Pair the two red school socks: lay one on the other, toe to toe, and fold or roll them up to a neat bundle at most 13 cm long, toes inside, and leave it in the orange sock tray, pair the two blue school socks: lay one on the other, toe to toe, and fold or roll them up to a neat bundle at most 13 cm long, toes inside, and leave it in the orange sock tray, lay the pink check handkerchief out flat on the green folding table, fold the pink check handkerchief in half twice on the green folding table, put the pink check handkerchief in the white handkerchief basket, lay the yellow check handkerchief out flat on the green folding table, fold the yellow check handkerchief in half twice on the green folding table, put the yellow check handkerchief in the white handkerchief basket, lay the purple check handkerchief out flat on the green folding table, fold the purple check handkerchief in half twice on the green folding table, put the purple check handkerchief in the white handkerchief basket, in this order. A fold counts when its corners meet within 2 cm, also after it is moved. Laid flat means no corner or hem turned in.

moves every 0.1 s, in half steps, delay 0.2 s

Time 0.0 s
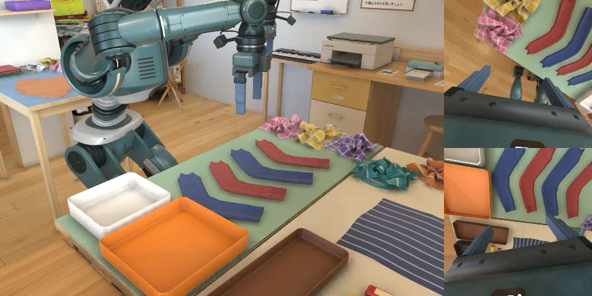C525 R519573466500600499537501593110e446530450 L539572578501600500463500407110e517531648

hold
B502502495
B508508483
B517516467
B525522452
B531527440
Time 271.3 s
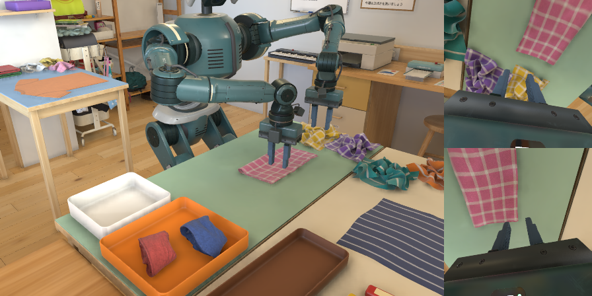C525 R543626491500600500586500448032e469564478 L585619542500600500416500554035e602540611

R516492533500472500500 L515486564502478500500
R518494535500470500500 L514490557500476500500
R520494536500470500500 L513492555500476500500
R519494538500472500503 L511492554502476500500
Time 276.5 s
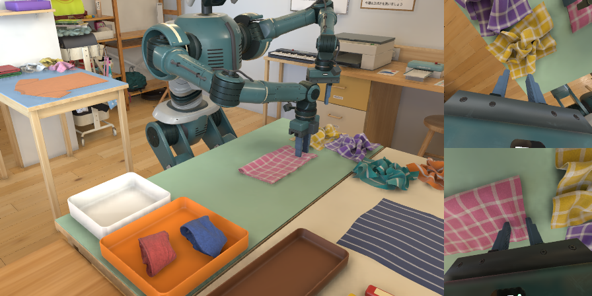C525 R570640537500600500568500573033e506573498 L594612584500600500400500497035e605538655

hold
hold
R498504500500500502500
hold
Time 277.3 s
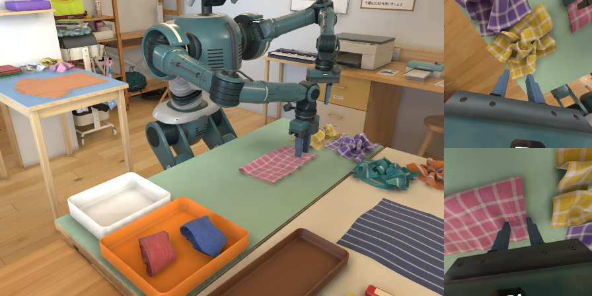C525 R570640537500600500568500573034e506573498 L594612584500600500400500497035e605538655

R495504495
R495504495500500502496
R495504495
R495504495500500500495
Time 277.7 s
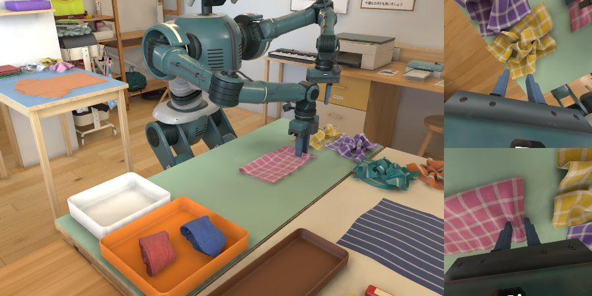C525 R569640536501600500568499573023e505573498 L594612584500600500400500497035e605538655

R495504495
R495504497500500502496
R495504497
R495504495500500502496
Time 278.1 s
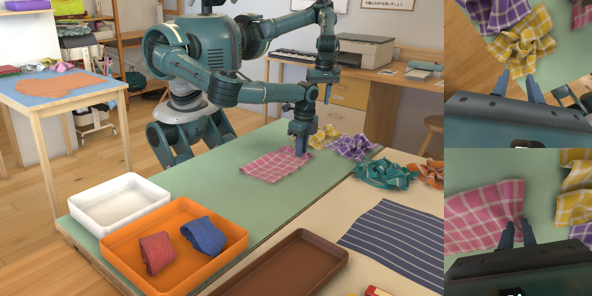C525 R569640535501600500568499573015e504573497 L594612584500600500400500497035e605538655

R493504494
R495506495500500500497
R495506495
R495506495
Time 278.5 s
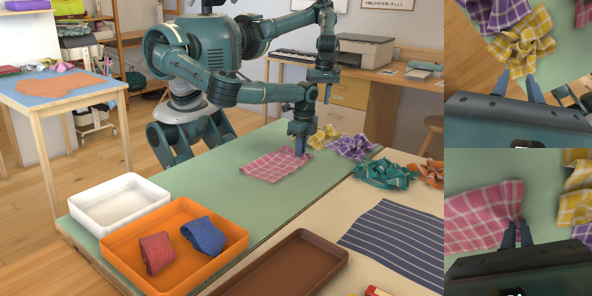C525 R568640535500600500568500573007e504572497 L594612584500600500400500497035e605538655

R495506495
R495506495
hold
R497506497
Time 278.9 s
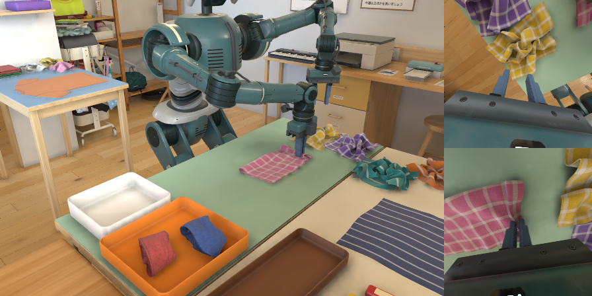C525 R567640534501600501568499573007e503572496 L594612584500600500400500497035e605538655

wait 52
R497500497
R495494497
R495488497500500500495
R497482495500500498500
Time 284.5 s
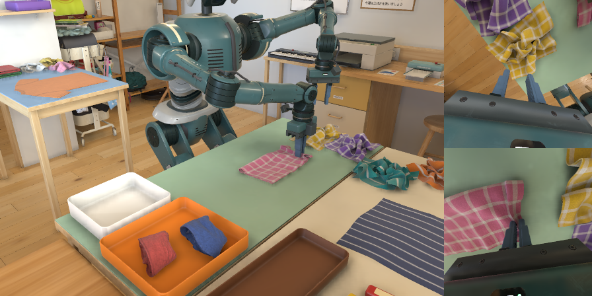C525 R567640534500600501568499573006e503572496 L594612584500600500400500497035e605538655

R496480493
R494478492502500499500
R492476492
R490474491502500499500
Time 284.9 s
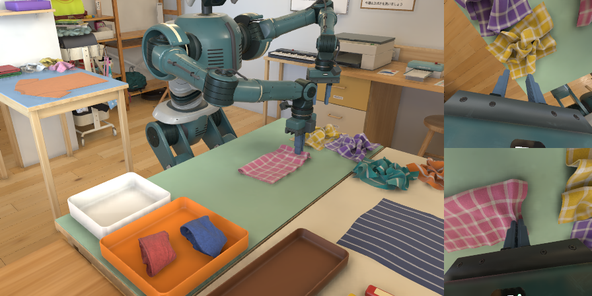C525 R566637532501600501568499573003e501571494 L594612583500600500400500497035e605538655

R488474489505500495500
R487474486508500494500
R484474482508500492500
R482476481510500492500
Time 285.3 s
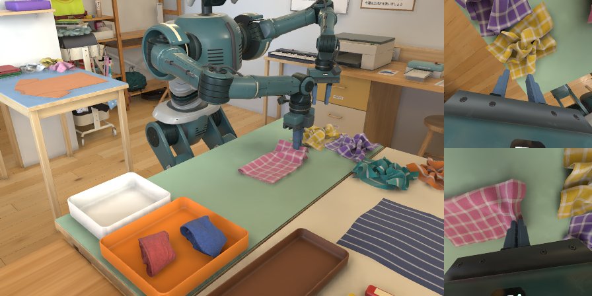C525 R564631530503600503568495573003e497568491 L594612584500600500400500497035e605538655

R482478481511500490500
R482482481511500490500
R480486481510500492500
R480488481511500490500
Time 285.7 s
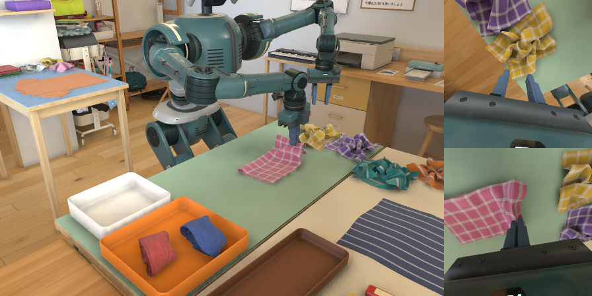C525 R561626527509599509568487572003e488567485 L594612583500600500400500497035e605538655

R481490479509500490500
R481492479511500490500
R481492479511500490500
R479494478511500490500
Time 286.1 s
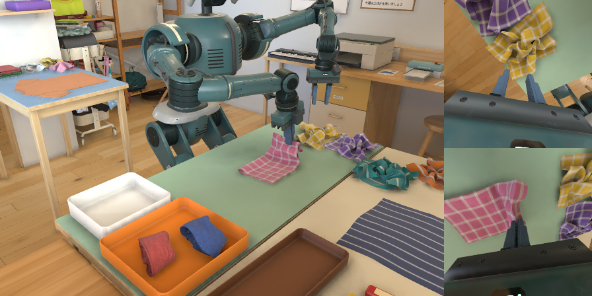C525 R556623522517597517566476571003e478568481 L594612583500600500400500497035e605538655

R479496478510500492500
R479500478510500492500
R479506478509500490500
R479510478509500490500
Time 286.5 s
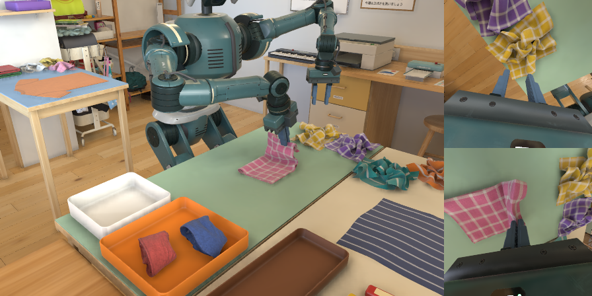C525 R551622517523594525564466569003e467569479 L594612583500600500400500497035e605538655

R477512476508500492500
R477516476508500492500
R479518478511500490500
R481520479511502490500e460506502
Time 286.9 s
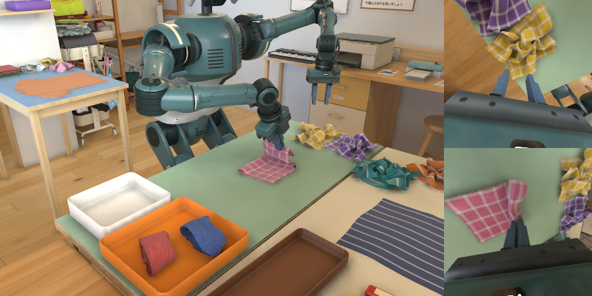C525 R546623512529590531562457566003e457572478 L594612583500600500400500497035e605538655

R482520481508502494500
R484520483505500495500
R487520486505500495500
R489520487505500495500
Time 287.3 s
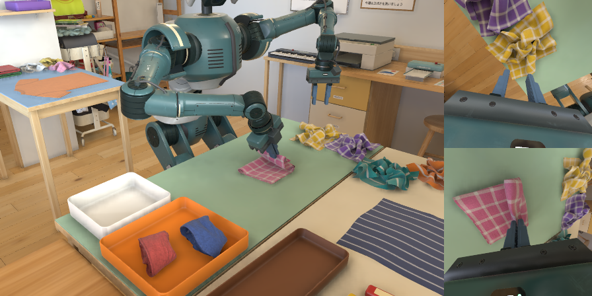C525 R543627508535586537559449563003e448573478 L594612583500600500400500497035e605538655

R490518489503500497500
R492516492503500497500
R493512494503500497500
R495510495
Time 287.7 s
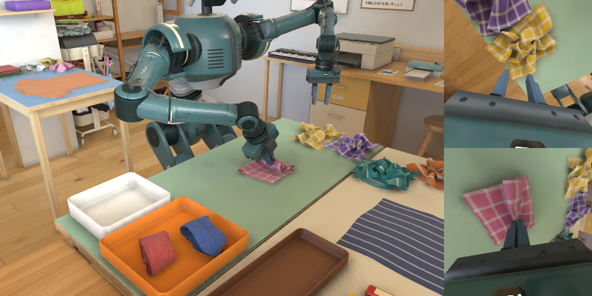C525 R540631505537584540557445561003e444575479 L594612583500600500400500497035e605538655

R499506498500500498500
hold
hold
hold
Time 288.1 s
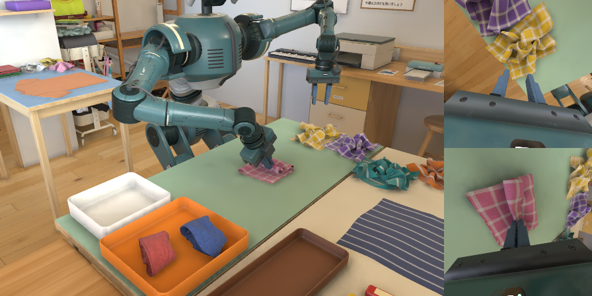C525 R539634504539582542556443560003e443576479 L594612583500600500400500497035e605538655

R497504497
R495508495
R495510495
R495512495
R493512494
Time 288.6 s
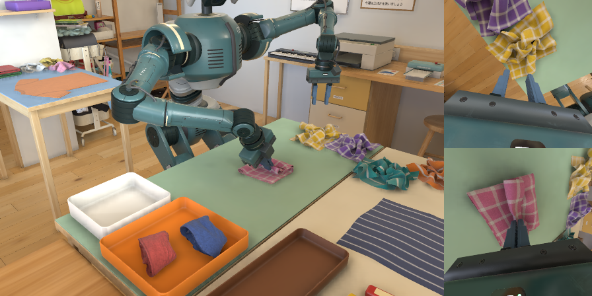C525 R538634504539582542556443560003e442577480 L594612583500600500400500497035e605538655

R493508494500500500510
R497502497500500500506
R500500500500500500509
R500498500
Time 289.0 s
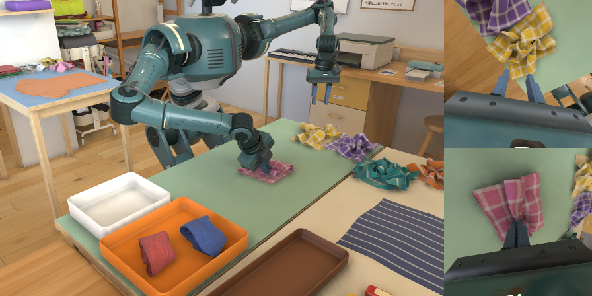C525 R537637502539582542556443560004e441577480 L594612583500600500400500497035e605538655

R500496500500500500510
hold
R500498500500500500506
R500496500
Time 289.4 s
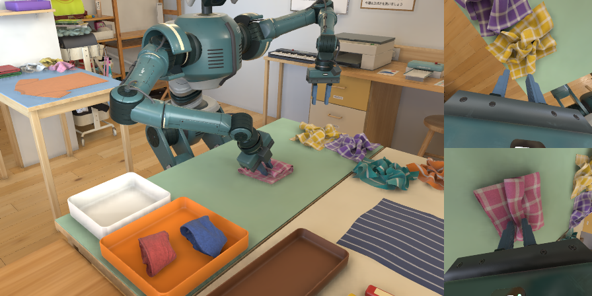C525 R537637502539582542556443560020e441577480 L594612583500600500400500497035e605538655

R498496500
R492490492500500502500
R485484484497500503500
R484476482494500507500
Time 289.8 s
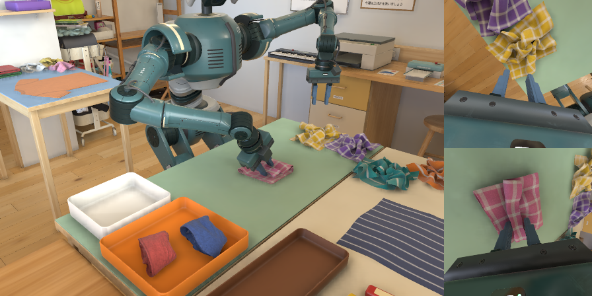C525 R537636502539582542556443560026e441577480 L594612583500600500400500497035e605538655

R485474484491500510503
R492474492487500511500
R496476499486500513500
R497476503486500515500
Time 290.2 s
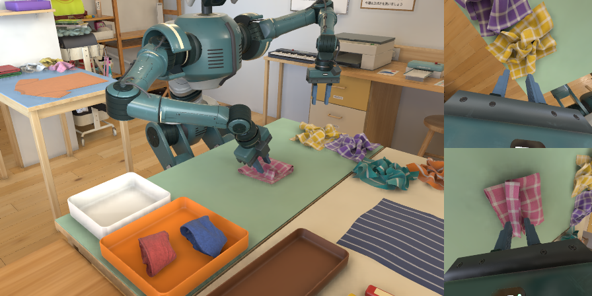C525 R534632499536585539558447562026e439574479 L594612583500600500400500497035e605538655

R497478503484498515500
R497480503484498515500
R497484505486500513500
R497488503489500512500
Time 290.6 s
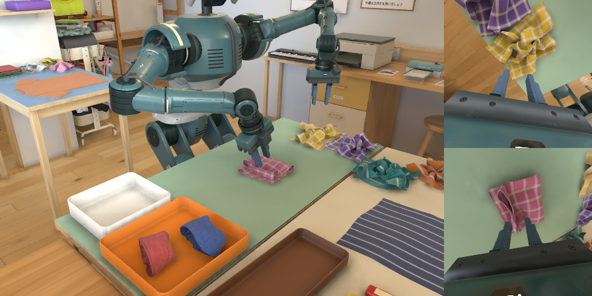C525 R533627499528592529563460567029e443570478 L594612583500600500400500497035e605538655

R498492501492500508500
hold
hold
hold
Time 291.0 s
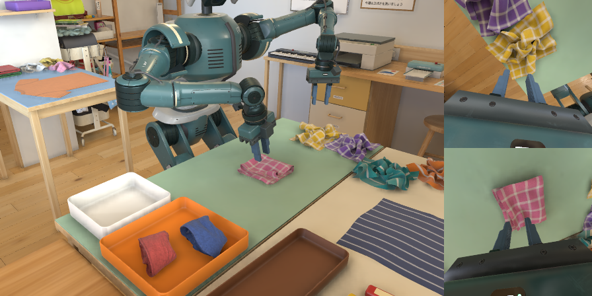C525 R532623499519596520566473570029e447568477 L594612584500600500400500497035e605538655

hold
R506502500497502503500
R515504500494502507500
R521506499492504508500
R523510498491506510500
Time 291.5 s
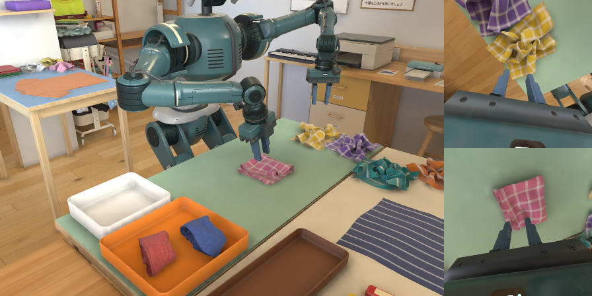C525 R532623499518597519566474570029e449568477 L594612583500600500400500497035e605538655

R525514498488508514500e551494501
R527518499486508515497e559492503
R526518496484508515500
R520522495486508513500
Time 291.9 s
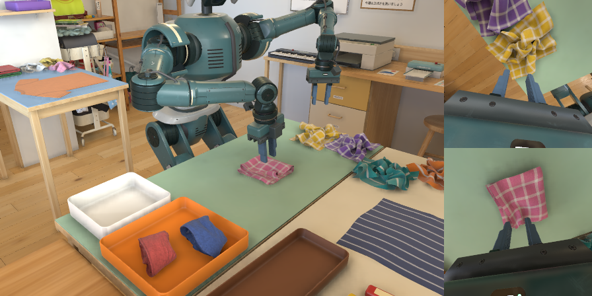C525 R537625499510599511571485569029e458568477 L594612583500600500400500497035e605538655

R516524496491504510500
R512528495495502505500
R507528496
R505528497500500500495
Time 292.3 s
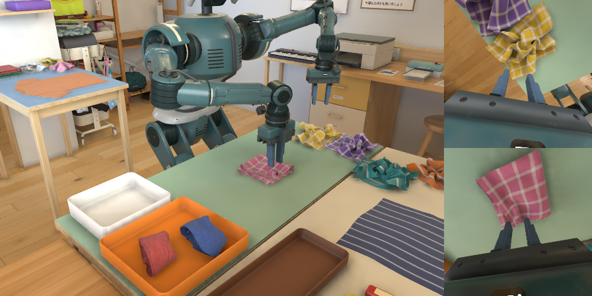C525 R542630498501600501575499566026e469568479 L594612583500600500400500497035e605538655

R502524499
R502520500500500500496
R500516500
R500514500
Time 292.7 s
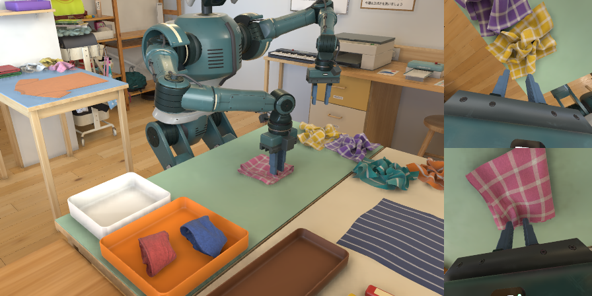C525 R543636497500600500576500565021e471570479 L594612583500600500400500497035e605538655

R500512500
R500510500
R498508500
R498510500
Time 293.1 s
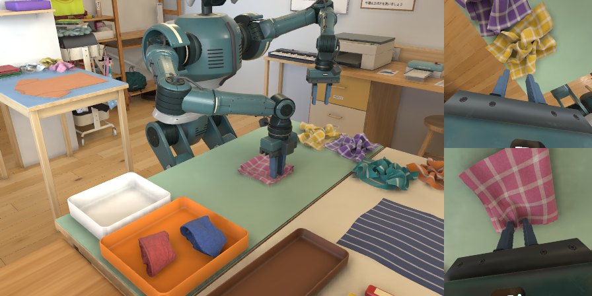C525 R543639497500600500576500565020e471572480 L594612583500600500400500497035e605538655

hold
hold
R498506500
hold
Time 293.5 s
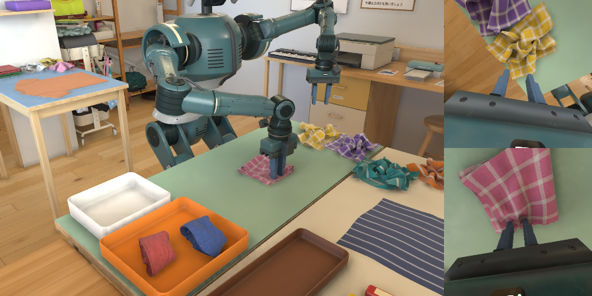C525 R544639497500600500576500565020e471572480 L594612584500600499400500497035e605538655

hold
R496504499500500500504
R494504499500500500508
R495506497
R495504497502500500505
R495504497
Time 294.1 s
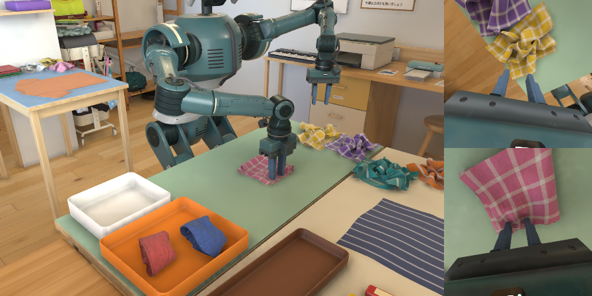C525 R543639497500600500576500565028e471572480 L594612584500600500400500497035e605538655

R495504497500500500504
R495504497
R495504495500500502504
R495504495
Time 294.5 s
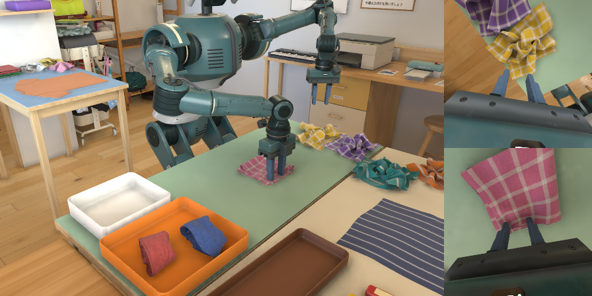C525 R542639496501600500575499566036e470572479 L594612584500600500400500497035e605538655

R495504497500500500505
R495504497
R495504497
R495504497
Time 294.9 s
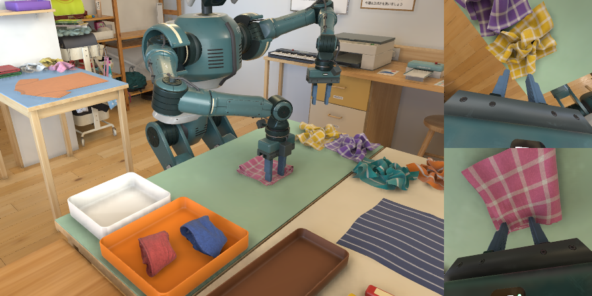C525 R542639496500600500575500566044e469572479 L594612584500600500400500497035e605538655

hold
hold
hold
R499504498500500500503
R497504497500500500506
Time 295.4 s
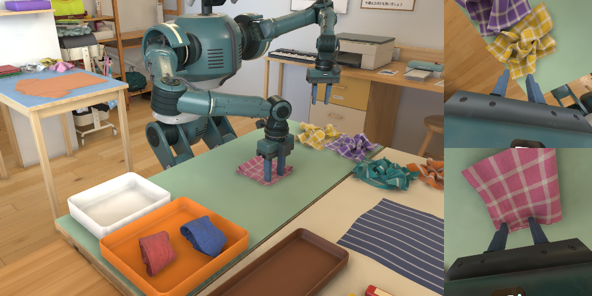C525 R541639495500600500575500566044e468572479 L594612584500600500400500497035e605538655

R495504497
hold
R497496497
R498486500
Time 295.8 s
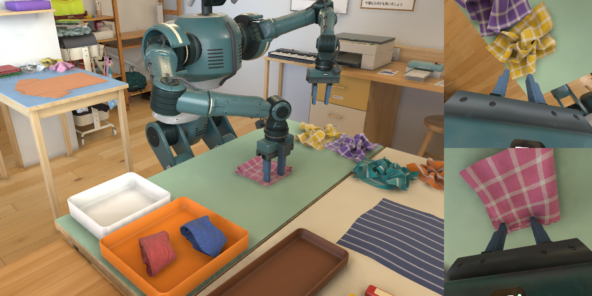C525 R541639495501600500575500566049e468572479 L594612584500600500400500497035e605538655

R498476500
R500468502500502500500
R500466502500506500500
R497468503500510500500
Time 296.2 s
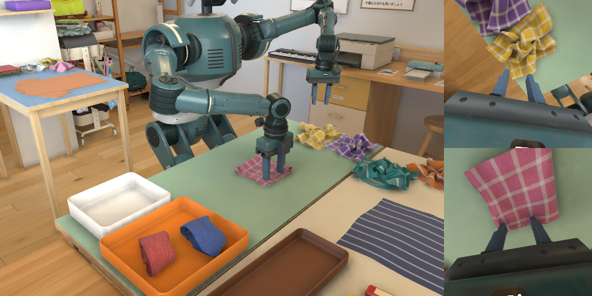C525 R540637495500600500575500566050e467570479 L594612583500600500400500497035e605538655

R494472507500512500500
R493474513500514500500
R492476516500516500500
R489478518501516502500
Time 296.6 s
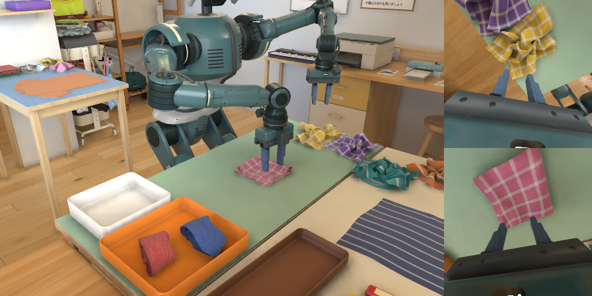C525 R540631496500600500579500562050e466568478 L594612583500600500400500497035e605538655

R488480522502516500500
R488484522500514500500
R489488520500510500500
R490492514500508500500
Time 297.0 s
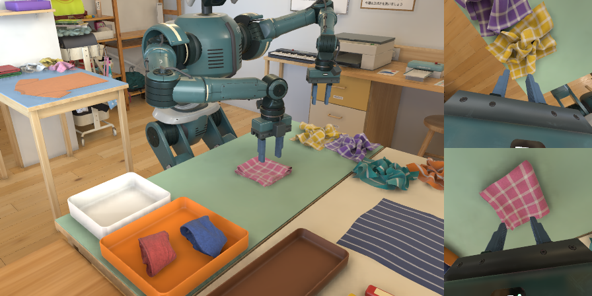C525 R537625500500600500586500551050e465566478 L594612583500600500400500497035e605538655

R494498507
R499500504
hold
hold
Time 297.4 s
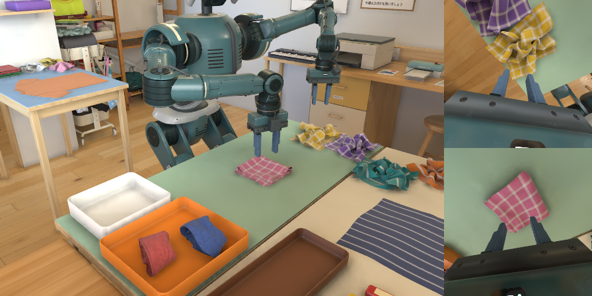C525 R535623503501600500589500545050e464565478 L594612583500600500400500497035e605538655

R504504499500496500494
R511510497500494500485
R516516496500490500500
R518520494500486500490
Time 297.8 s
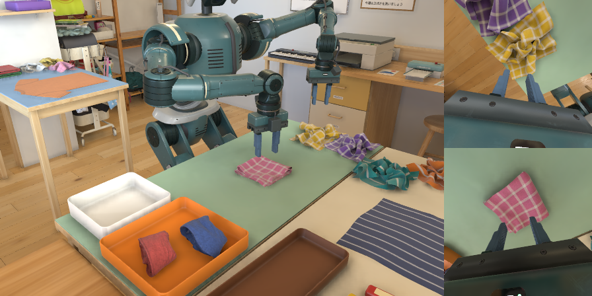C525 R536623503501600500589500546044e465565478 L594612583500600500400500497035e605538655

R518520492500484500500
R517520492500484500489
R514520493500484500500
R514520493500482500491
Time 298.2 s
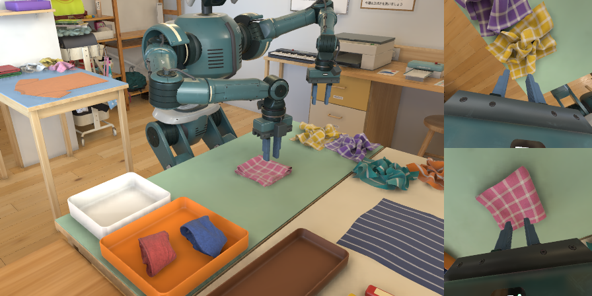C525 R539627502500600500584500555025e468567478 L594612583500600500400500497035e605538655

R512520493500482500500
R508520492500484500500
R506520491
R505520489
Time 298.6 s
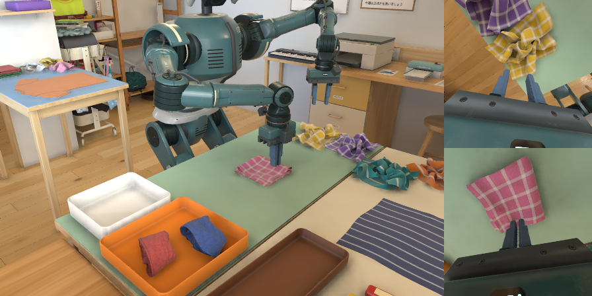C525 R542631500500600500577500564006e471569479 L594612583500600500400500497035e605538655

R501522488
R499520487
R497516487
R495510488
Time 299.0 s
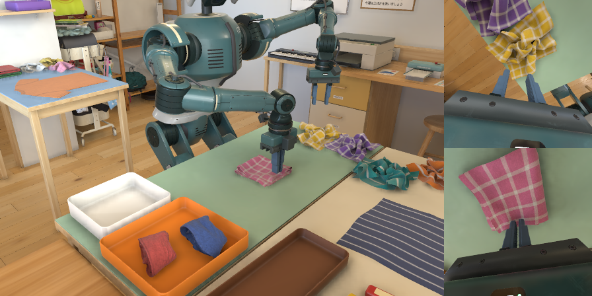C525 R543636498500600500574500568006e471571480 L594612583500600500400500497035e605538655

R492506490
R490504489
R488502489500498500497
R488502489
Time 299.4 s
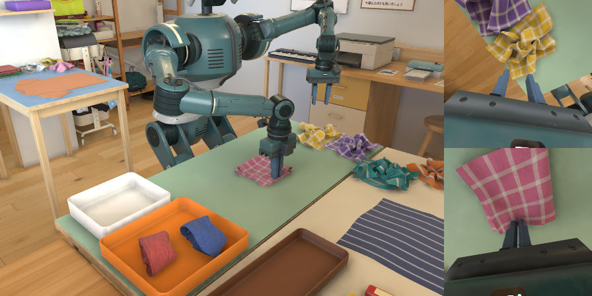C525 R542639495500600500574500568006e470572479 L594612583500600500400500497035e605538655

R490502491500500500505
R492502492500500500507
R492502492
R491502494
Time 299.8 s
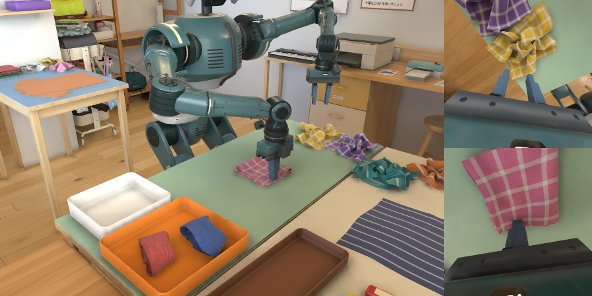C525 R540639493500600500573500568002e467572479 L594612583500600500400500497035e605538655

R493504494
R495504495
R497506497
R497506497
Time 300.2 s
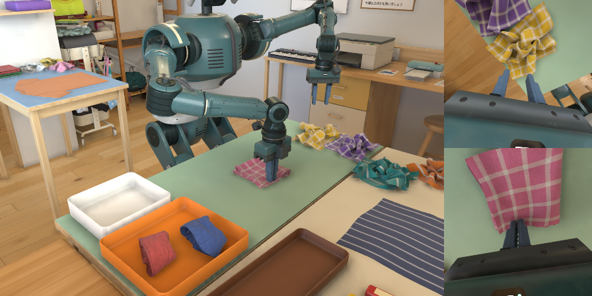C525 R539639492500600500573500568004e465572479 L594612584500600500400500497035e605538655

hold
hold
R496506499
R497506497
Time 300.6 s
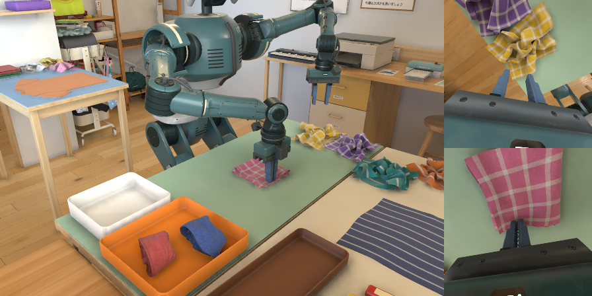C525 R538640491500600500573500568004e465572479 L594612584500600499400500497035e605538655

hold
R497506497
hold
hold
hold
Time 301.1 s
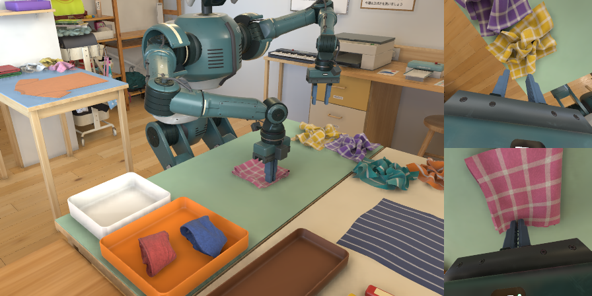C525 R538640491500600500573500568004e464572478 L594612584500600500400500497035e605538655

R496498499500500500504
R496490499500500500505
R500480502
R501472504500502500505
R501468504
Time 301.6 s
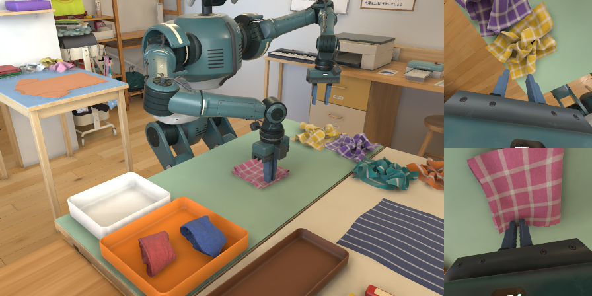C525 R537639491500600500573500568008e464571478 L594612583500600500400500497035e605538655

R500470506500504500508e499482498
R498472510500508500500e500484498
R497474514500512502508e500486498
R495476519500512500500
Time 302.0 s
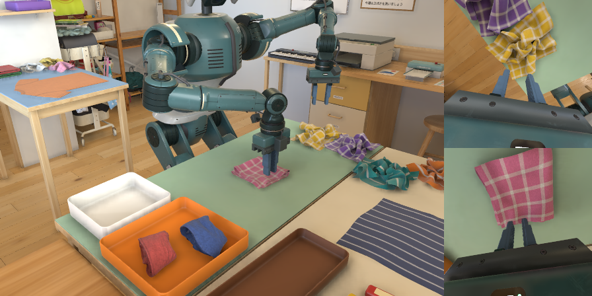C525 R537632492501600500574499567021e463568478 L594612583500600500400500497035e605538655

R496476524500512500507
R494478525500512500500
R496480526500510500504
R495484521500508500500
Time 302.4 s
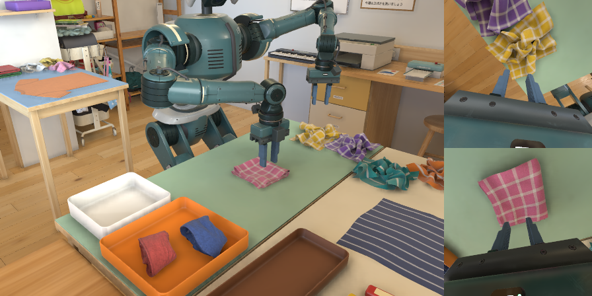C525 R536627496500600500580500560036e463566477 L594612583500600500400500497035e604538655

R496490517500506500500
R498496510
hold
hold
